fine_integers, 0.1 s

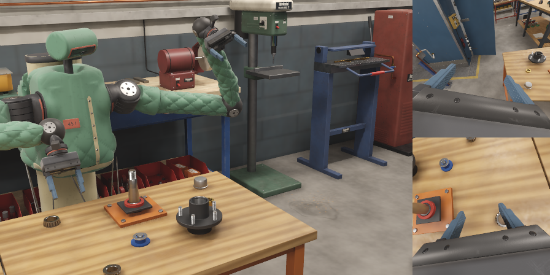R 689 -252 921, 59 -2 -81, -3 -100 0, 76. L 542 514 1278, 92 7 -39, -11 -91 -40, 110. Base. Camera 2041 -669 1515, -78 55 -30, 58 82 -2
68874,-25248,92095,29763,-491,9755,7558,54204,51385,127845,-23649,4539,-15353,11000,0,0,0

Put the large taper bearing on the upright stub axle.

67461,-29486,89399,29641,-1406,9510,7557,54217,51392,127858,-23653,4547,-15312,11000,-10,9,-1
